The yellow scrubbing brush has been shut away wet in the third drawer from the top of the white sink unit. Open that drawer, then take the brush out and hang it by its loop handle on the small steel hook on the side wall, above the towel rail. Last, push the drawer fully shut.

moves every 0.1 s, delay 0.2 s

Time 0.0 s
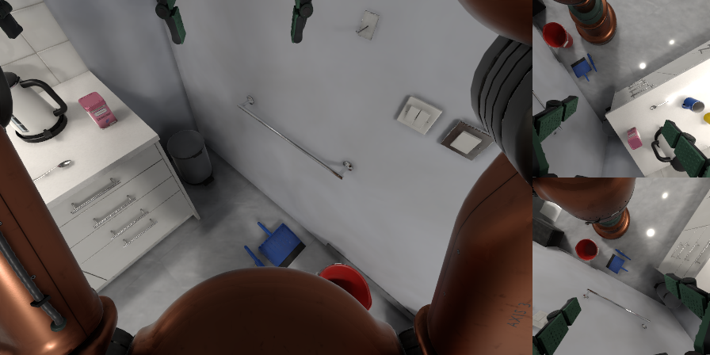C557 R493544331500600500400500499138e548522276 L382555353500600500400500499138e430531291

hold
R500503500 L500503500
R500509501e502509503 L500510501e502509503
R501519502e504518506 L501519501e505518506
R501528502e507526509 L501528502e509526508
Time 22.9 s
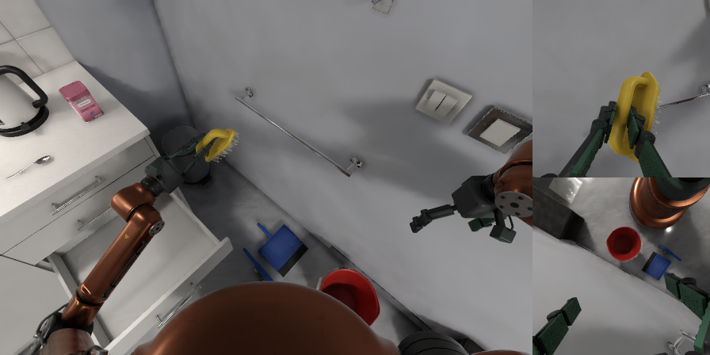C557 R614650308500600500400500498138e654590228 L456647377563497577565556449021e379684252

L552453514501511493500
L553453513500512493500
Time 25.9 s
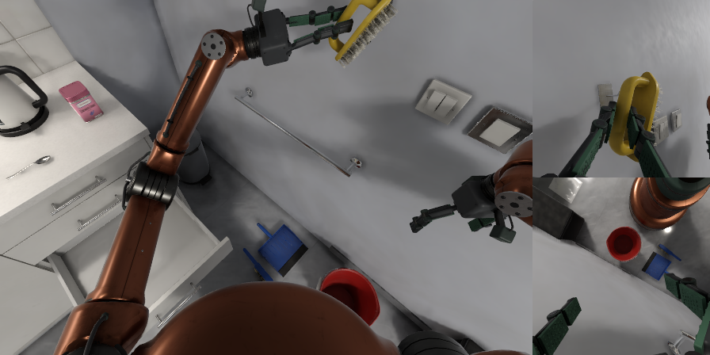C557 R614651308499600500400499498138e654590228 L543568395598481510517536408021e435629326

L517500519
L516502517
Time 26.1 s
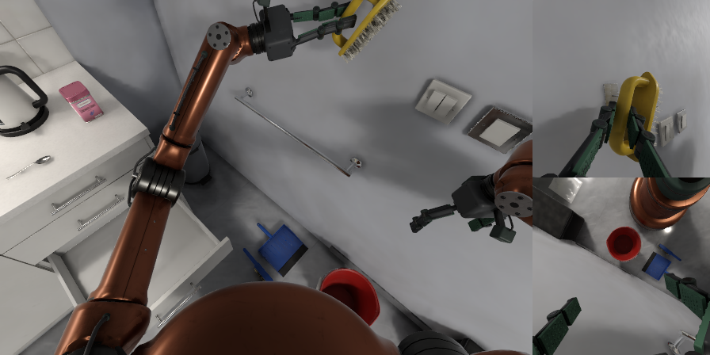C557 R614650308499600500400499498138e654590228 L546568399598481510517536408021e440626327

L514504513
L508509509
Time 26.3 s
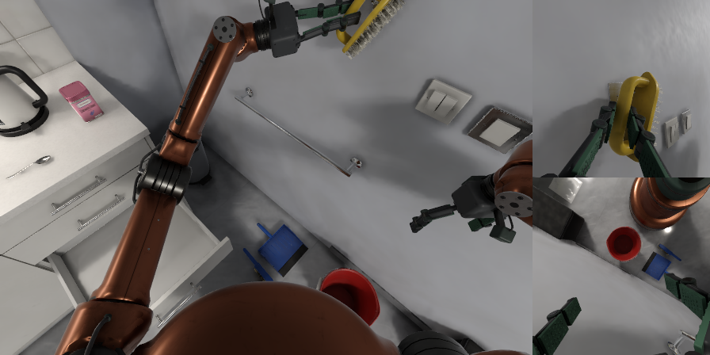C557 R614651308499600500400499498138e654590228 L549568402598481511517536408021e444623327

L504511504
L500510501
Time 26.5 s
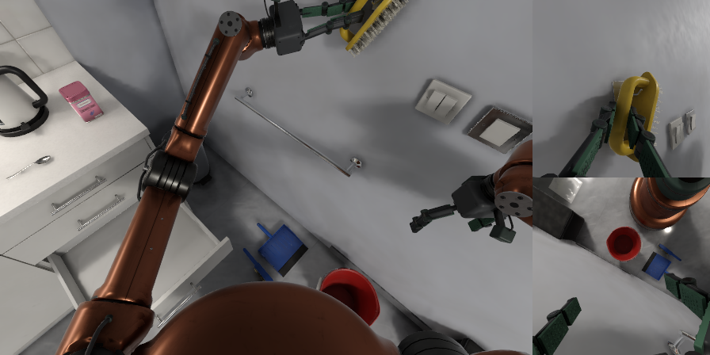C557 R614651308499600500400499498138e654590228 L552569405598481511517536408021e448621327

hold
hold
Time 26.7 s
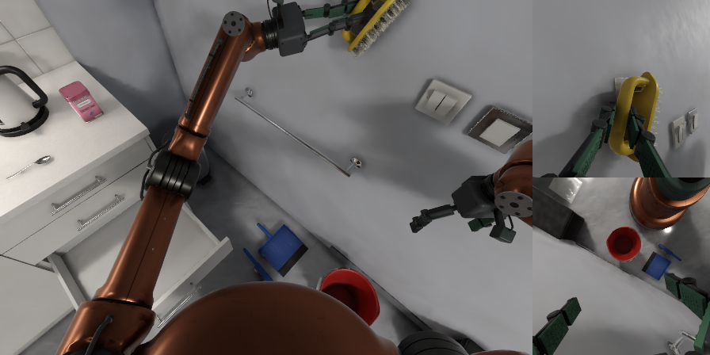C557 R614651308499600500400499498138e654590228 L553571406598481511517536408021e449621327

hold
L500500500501500500516
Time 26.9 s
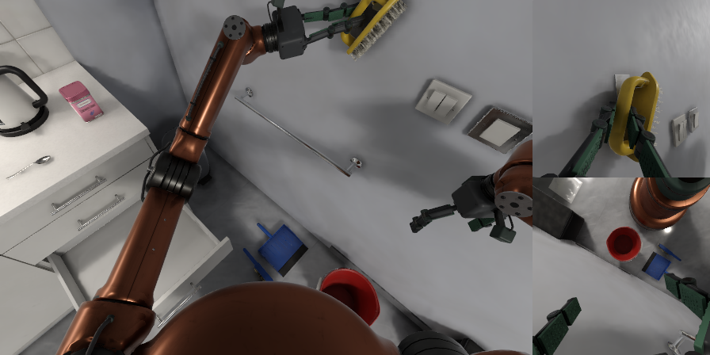C557 R614651308499600500400499498138e654590228 L553572406597481511518536408021e449622327

hold
hold
